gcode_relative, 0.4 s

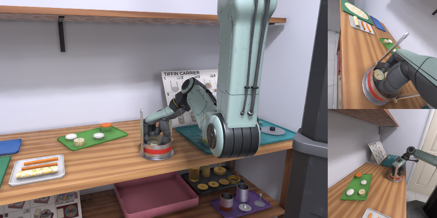R 447 -191 43, 8 2 -100, 97 22 8, 16, tips 20 31 148, 21 79 150, 8 52 81, -13 50 72. Base. Camera -114 542 433, 56 -79 -26, -82 -58 1

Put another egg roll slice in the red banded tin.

G91 G1 X0.1 Y0.0 Z-3.7 A0.0 B0.0 C0.0 S1.4
M100 (index) -0.4 1.5 0.7
